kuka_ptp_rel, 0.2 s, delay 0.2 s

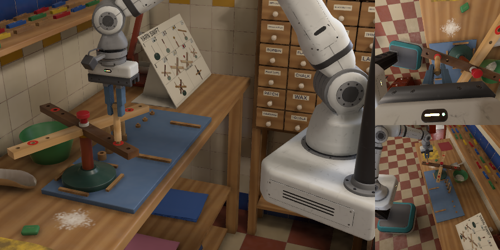R joints -43 27 95 0 59 115, 464 370 1068, 0 0 -100, 96 30 0, 16. Torso joints 543. Base. Camera -372 1139 1539, 57 -71 -41, -78 -62 -1

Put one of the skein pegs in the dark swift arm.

PTP_REL {A1 0.00, A2 0.44, A3 0.39, A4 0.00, A5 -0.83, A6 0.00}
GRIP(1.0)
